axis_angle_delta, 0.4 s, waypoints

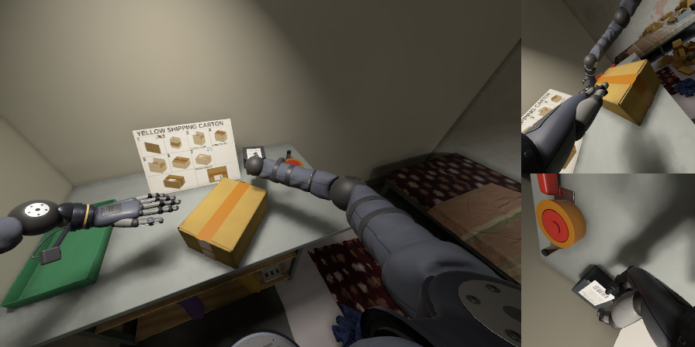R 779 -226 898, 98 -18 -3, -5 -9 -99, 17, tips 15 24 124, 15 69 125, 6 44 74, -10 40 66, -21 39 60. L 505 195 931, 7 -27 -96, -23 93 -28, 30, tips 56 -104 74, 27 -144 97, 4 -153 102, -17 -145 98, -40 -123 85. Base. Head -19 41. Camera 130 -27 1398, 71 -24 -66, -32 -95 0

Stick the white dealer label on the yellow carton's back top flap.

right position: 0.4 0.3 -0.1; rotation: 0.84 -0.46 -0.31 6.4; gripper: 1.7; thumb: 0.0 0.0 0.0; index: 0.0 0.0 0.0; middle: 0.0 0.0 0.0; little: 0.1 0.0 0.0
left position: 0.0 0.0 0.0; rotation: -0.12 0.17 -0.98 0.1; gripper: 2.9; thumb: 0.0 0.0 0.0; index: 0.0 0.0 0.0; middle: 0.0 0.1 0.1; ring: 0.0 0.0 0.0; little: 0.0 0.0 0.0
base: 0.0 0.0 0.0
